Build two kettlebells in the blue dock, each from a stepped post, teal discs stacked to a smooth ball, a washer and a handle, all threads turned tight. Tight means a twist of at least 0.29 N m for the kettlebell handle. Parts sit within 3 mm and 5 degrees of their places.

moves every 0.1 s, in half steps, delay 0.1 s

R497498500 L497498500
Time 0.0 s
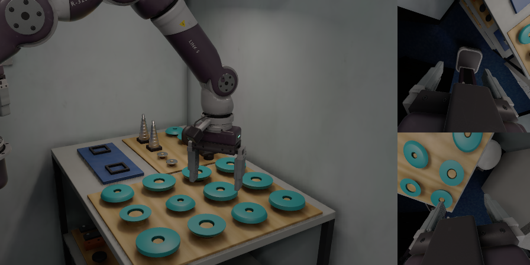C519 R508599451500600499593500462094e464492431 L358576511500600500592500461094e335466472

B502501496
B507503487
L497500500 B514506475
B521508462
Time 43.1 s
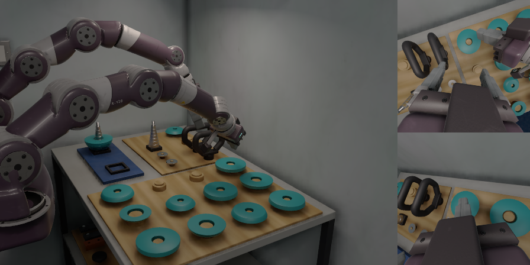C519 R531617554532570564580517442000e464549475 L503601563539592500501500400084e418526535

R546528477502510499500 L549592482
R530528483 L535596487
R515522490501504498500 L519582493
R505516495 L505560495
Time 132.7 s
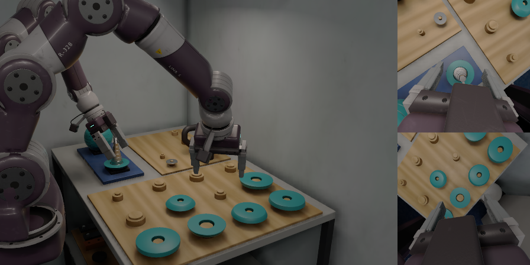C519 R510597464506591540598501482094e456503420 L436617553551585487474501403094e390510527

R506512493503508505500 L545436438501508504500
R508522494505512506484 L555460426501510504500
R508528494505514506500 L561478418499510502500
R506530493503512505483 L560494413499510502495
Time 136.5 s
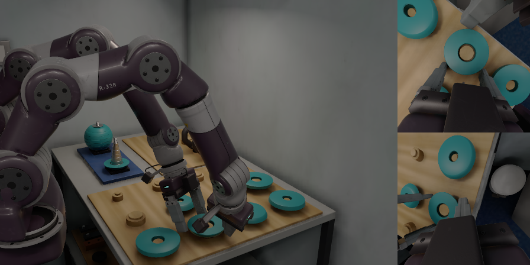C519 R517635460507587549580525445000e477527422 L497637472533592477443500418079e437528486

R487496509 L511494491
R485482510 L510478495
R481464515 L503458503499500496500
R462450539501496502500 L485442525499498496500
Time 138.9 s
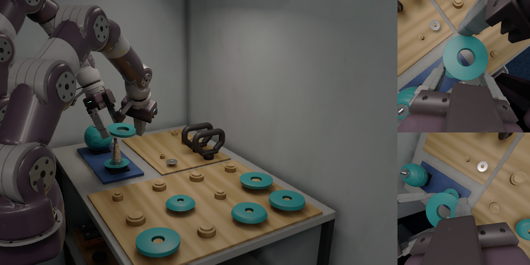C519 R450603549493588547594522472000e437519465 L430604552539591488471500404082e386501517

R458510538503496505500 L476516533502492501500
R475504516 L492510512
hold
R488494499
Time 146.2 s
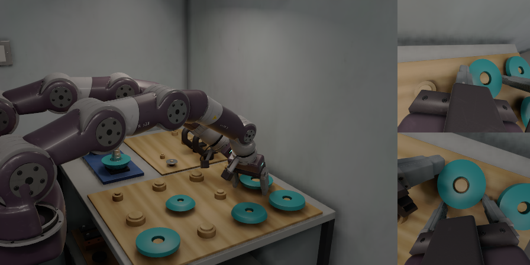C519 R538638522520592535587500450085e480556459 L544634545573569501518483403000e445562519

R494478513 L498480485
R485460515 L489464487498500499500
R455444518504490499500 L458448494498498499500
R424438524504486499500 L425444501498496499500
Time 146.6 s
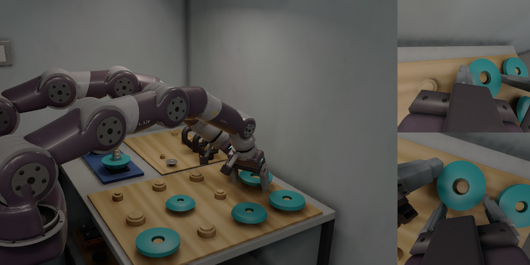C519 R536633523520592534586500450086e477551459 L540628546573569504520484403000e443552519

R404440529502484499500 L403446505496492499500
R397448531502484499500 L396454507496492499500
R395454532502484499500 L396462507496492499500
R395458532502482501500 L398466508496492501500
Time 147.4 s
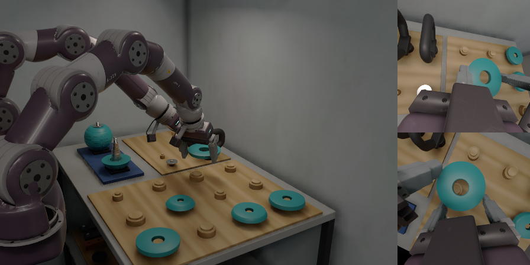C519 R494616532515592537593499464087e455525461 L495611555571568516536484408000e410527515

R393466532504482501500 L398472508496492499500
R391466531504482501507 L397474510496492499500
R391468531504482501500 L397476510496492499500
R389468531504480501500 L397478510496492499500
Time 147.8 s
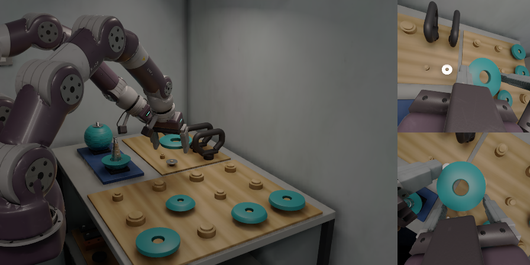C519 R475611537512592538596499471087e447520462 L474606560570568521542484411000e398522511

R389470531504480501500 L397478510496490499500
R389472531504482501500 L397480510498490499500
R387474530504482501500 L397482510498490499500
R387478532504482501500 L397486512496492499500
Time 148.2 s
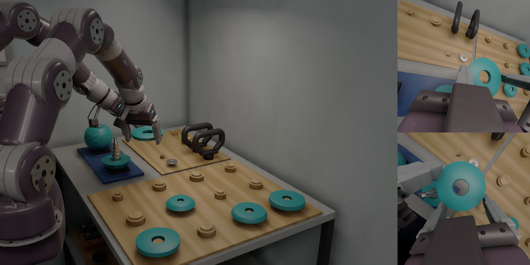C519 R453607541509592538598499479087e436517462 L450602564567569527550484415000e386515507

R389482531504482501500 L399492511497492497500
R396490528503482503500 L408498509499492498500
R421498523505484504500 L432508503499494498500
R447506518506488502500 L463516498497496497500
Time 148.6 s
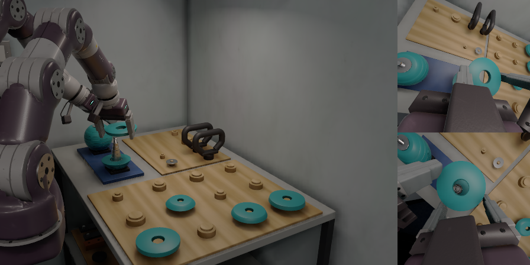C519 R433606546506592538599499487087e426517464 L428601569565569532556484419000e378509507

R469502512 L488512492
R483494510506492502500
L508498488
R490490507
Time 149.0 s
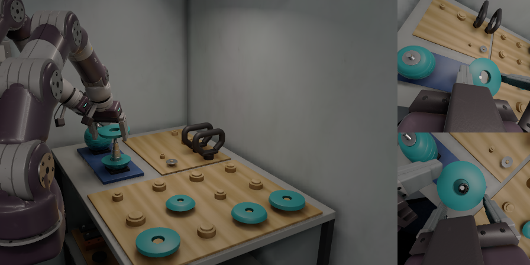C519 R429608547505592538599499489087e424518466 L424603570565569533558484420000e377510508

hold
hold
R491508508 L507516490
R491530508 L507538490
R491554508 L507560490
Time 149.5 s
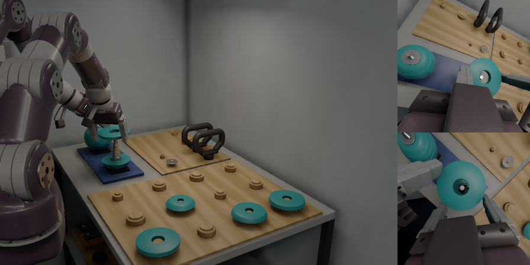C519 R429612547505592539599500489087e424520467 L424607570565569533558484420000e377512510

R493566509 L508574488
R492568506 L506576487
R492558506 L506566487
R492540506 L506546485
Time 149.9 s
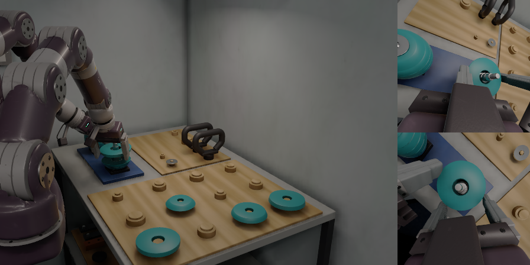C519 R429628548504592539599500489086e425529473 L424623570565568533558484420000e379523517

R492520506 L506528485
R490508505 L506514487498502499500
hold
hold
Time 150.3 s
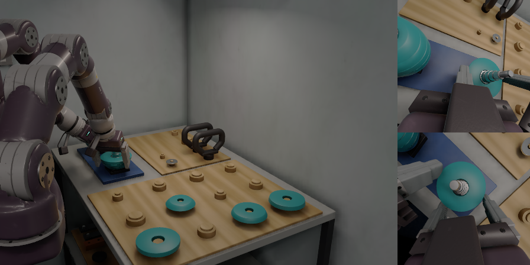C519 R429631547505592539599500489087e425531474 L424627570565569534558484420000e379526519

R492494498504494501510 L502500494
R495494488 L498500501
R498498479 L493500509
R503496476500498500500 L491494510
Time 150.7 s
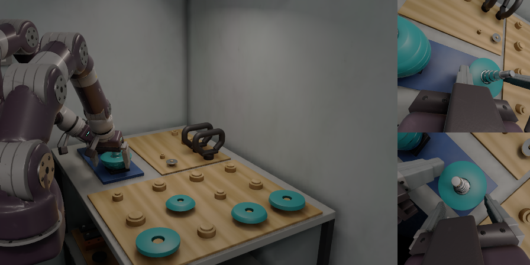C519 R429631545503591541600500492094e425529472 L423627571565569532557483420000e379526520

R503482484 L494474505
R502468492 L501452498500502500500
R509462490500502500500 L509424492500504500500
R521468483499504502500 L521408485501508502500
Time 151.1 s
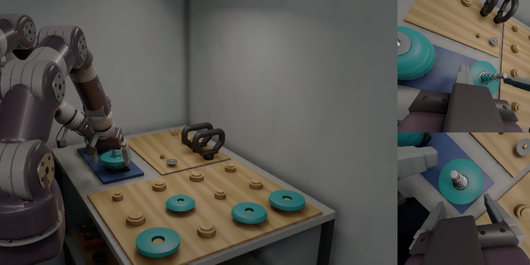C519 R430625543504591541600500491094e425525469 L423618571566569531556483419000e378520516

R544474471501508502500 L540410470503516505500
R564480460503514503488 L559424455503524505500
R578486447503516505500 L572446439504532507500
R584492439503518505485 L576468432504536507523
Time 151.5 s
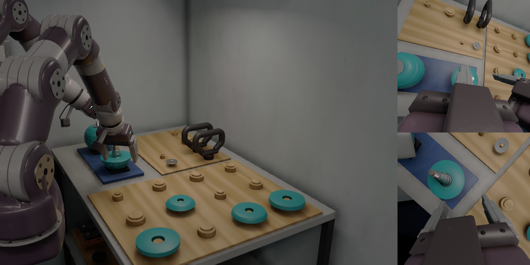C519 R440621537505591542599502484082e429521465 L432603564566571524546487412000e379510508

R583496434503518505500 L575486426504536507500
R581500430503518503486 L571498420504536507521
R576502424503518503500 L564504416506538508500
R570504422503520505485 L558510415506538508512
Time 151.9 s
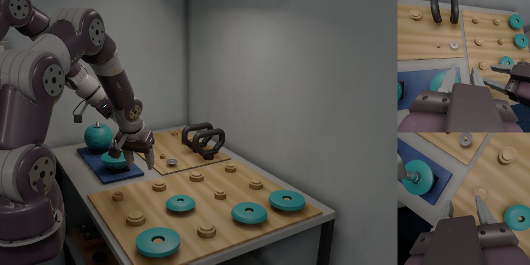C519 R458621523507590543596506471055e438517456 L448601549566575510523493403036e383507504

R567504419503520505500 L552516413506536508500
R562504416503518505486 L549520410504538509513
R556506414503518503500 L544524406504538509500
R551506411501520502474 L538526405506536508513
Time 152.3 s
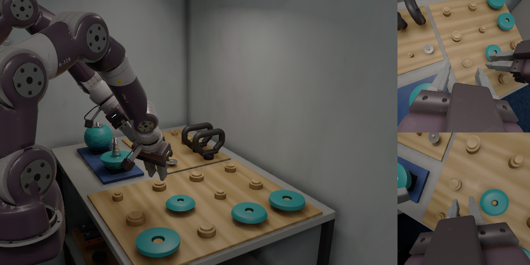C519 R472622506509589545590511459026e442518443 L459605530561579496496498400061e388508502

R546506407501520504500 L533526401506536508500
R542506406503518505500 L527528398504538509510
R536506404503518505500 L521530398504538509500
R533506401501520504500 L517530397504536507500
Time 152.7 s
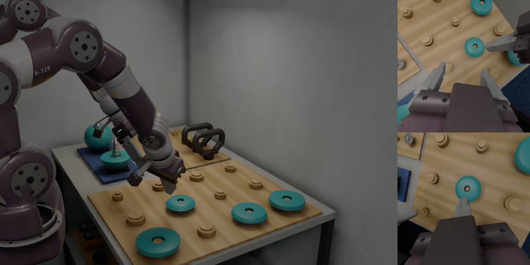C519 R482624483513588546582516446000e442520426 L467612507551584483466501406083e397510499

R527506400501520502500 L512530393504536507500
R521506398501518502500 L506532391504536509500
R519504397501518504500 L501532394504536509500
R515504398501518504500 L497532393504534507500
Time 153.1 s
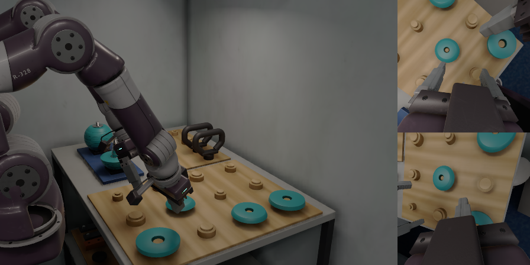C519 R487625464516587546575520436000e442518419 L469619487541588475446501416083e403512495

R508504398501518504500 L493530394504532507500
R503504401501516504500 L489528399504532507500
R500504419501514502500 L488522418503526505500
R500504442499510502500 L490516441501518504500
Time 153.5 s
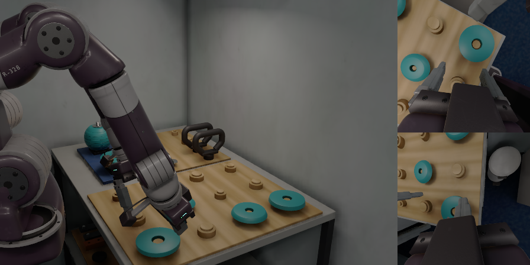C519 R488625443519587546565524428000e444515411 L467625465529591471428501431083e411515486

R498502470 L494506469499510502500
hold
hold
hold
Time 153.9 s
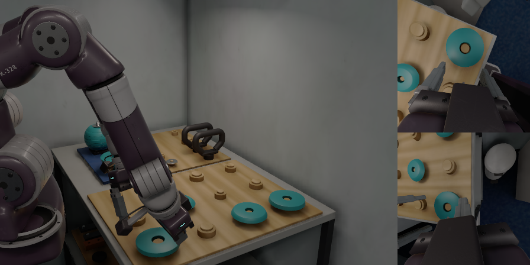C519 R488626438519587545563524426000e444514408 L467627459526591469424500435083e413516482

hold
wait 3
L500500500
R499498502 L502500501
hold
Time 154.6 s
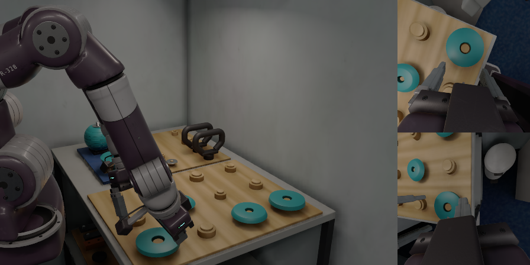C519 R488626438519587545563524426000e445514409 L467627459526591469424500435083e413516482

L498498501
hold
R498502501 L498502499
R495520503e514514502 L504520495
R492540506 L509538492
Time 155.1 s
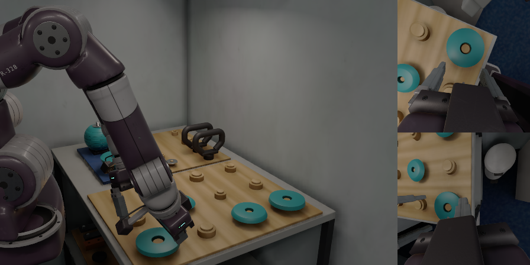C519 R488627438520587545563524426000e446515409 L467628459526591469424500435083e415518482

R494546505 L508544494
R497540503e528528504 L505538497e509522498
R493522504e526510505 L504522495
R490506507 L508506488
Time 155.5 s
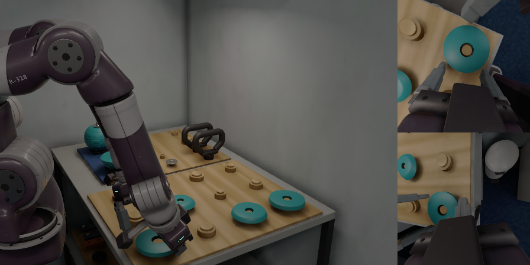C519 R488635439519587545563524426000e450521410 L469636458526591469424500435083e418524481

R489498509 L508500486
R488496511e496498505 L508494488
R488482513 L507480490
R488464521504498501500 L504460499
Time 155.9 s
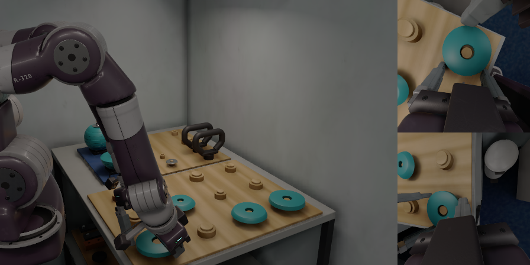C519 R486636440520588544563523425000e450520411 L470637457526592470424500434085e419525480

R477448552504494501500 L493440525497496497500
R464442581503488503500 L478434556497490497500
R457444600505484504500 L470436575497488497500
R454450610505482504500 L468444582497488497500
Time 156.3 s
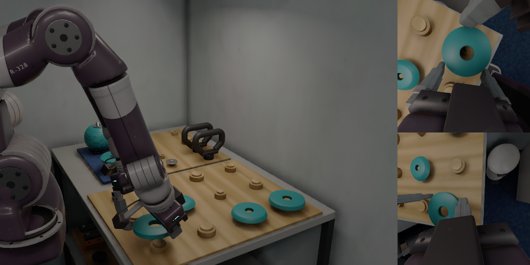C519 R484626448519588543565521427000e444513414 L466628464526592472427500431087e414516484

R453454611505482504500 L467450584497486495500
R451458611507482504500 L467454584497486495500
R449460612507482504500 L467456586499486498500
R448462614507480506500 L466458588499484498500
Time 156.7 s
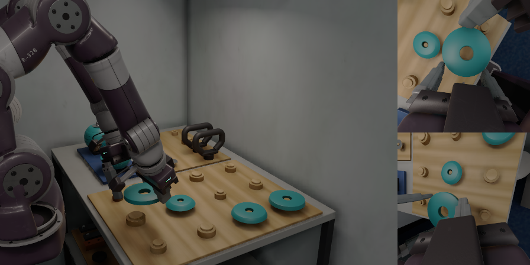C519 R476616472514588545574521436000e440505424 L456617486530592475436500423088e399506494

R448464614507480506500 L466462588499484496500
R447466612505480506500 L466464588499484496500
R447466612505480506500 L466466588499482498500
R445468611504480507500 L468468591499482496500
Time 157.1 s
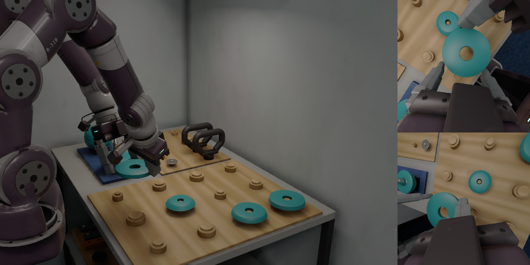C519 R469610492510588546581520444000e440503433 L448611503532592478444500417088e391503497

R445470611504480507500 L470472591499482496500
R445472611504482507500 L470474591499482496500
R443474611504482507500 L470478591501480496500
R444478609502480507500 L468482591501480496500
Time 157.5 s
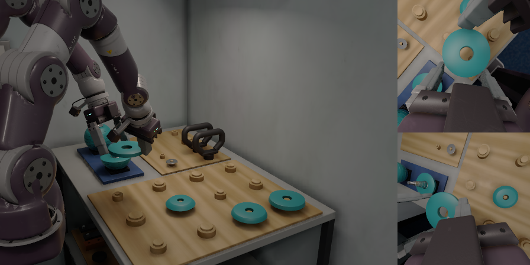C519 R461605516503588548587521455000e439503445 L438605524534592481454499411088e386501501

R444482609503480505500 L467484593501480496500
R444488609503482505500 L469490593501480496500
R443496604503482505500 L470500591501480496500
R445504597505484506500 L472506583501482496500
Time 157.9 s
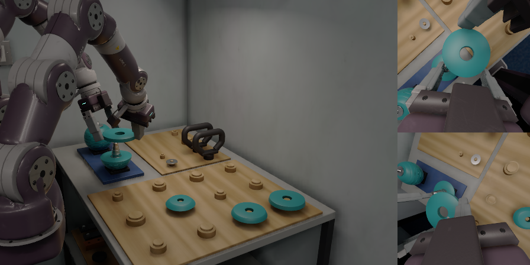C519 R451602542497588547592521467000e437514462 L428603547537592486466499406088e384503511

R456510573504488507500 L481510565501486496500
R466512546502490507500 L490512541501488496500
R476506520 L501506517
hold
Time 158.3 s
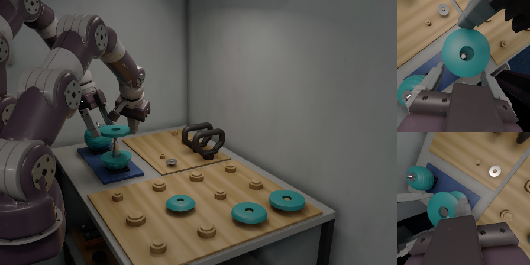C519 R446605556493588547594522474000e437521469 L423606559537592488473499404088e384505518

hold
L511494499
hold
R484496499501498504500 L510494501
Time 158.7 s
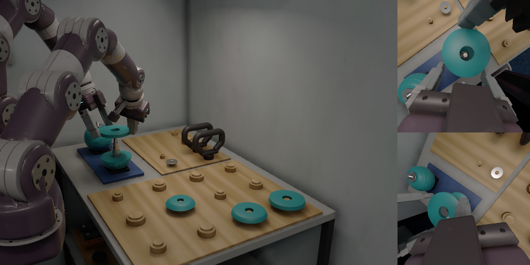C519 R446606556492588548594522474000e437522469 L422607559537592489473499404088e384506518

R484496497
hold
R485498496 L511496499
R487512496 L509508498
